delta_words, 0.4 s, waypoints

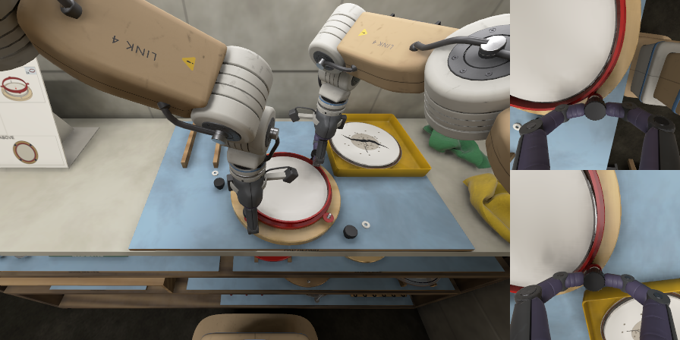R 163 420 414, -1 100 0, 18 0 98, 21, tips 0 -20 130, 0 17 130. L -13 420 238, 0 100 0, 15 0 -99, 21, tips 0 20 129, 0 -18 131. Base. Head 0 49. Camera 483, 0 75 66, 100 0 0

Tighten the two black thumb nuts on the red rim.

R right 1 ccw 19 open 9t500495500i500504500 L right 1 near 1 ccw 16 open 8t500504500i500496500 B500499500 E501500
